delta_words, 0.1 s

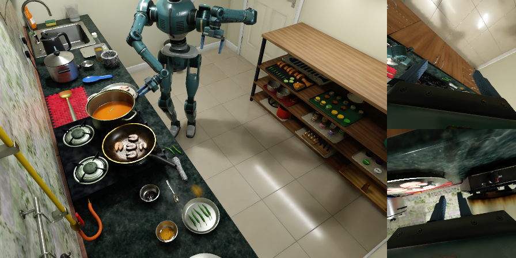R -349 1047 1323, -78 39 -48, 52 -1 -85, 28. L 109 786 1423, -14 95 -28, 88 0 -47, 110. Base. Camera 1992, 0 72 69, 100 0 0

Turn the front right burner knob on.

R right 0 L right 1 B522530495
